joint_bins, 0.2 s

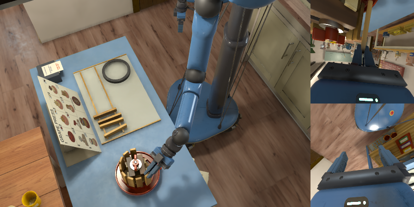R joints 0 -43 132 0 -89 0, 176 -215 909, 0 0 -100, 0 100 0, 94. L joints 79 10 81 42 -44 -51, 292 769 976, 60 63 -50, -73 69 0, 10. Torso joints 802. Base. Camera 207 1213 2355, 5 -51 -86, -100 -7 -2

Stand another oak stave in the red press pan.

127 128 128 128 128 129 255 124 125 126 128 134 128 0 128 128 128 128
